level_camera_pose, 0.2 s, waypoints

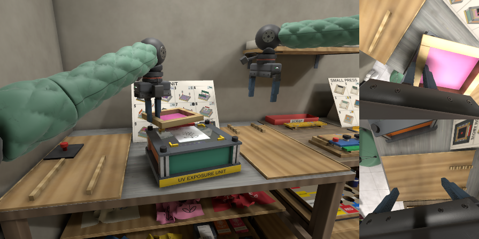R 315 123 746, 0 100 0, -33 0 94, 110. L -88 178 635, -1 100 1, 82 0 57, 19. Base. Camera 353, 0 28 96, 100 0 0
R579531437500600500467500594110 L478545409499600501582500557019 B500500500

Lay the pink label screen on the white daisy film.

R581534437500600500467500595110 L487545407500600500593500538000
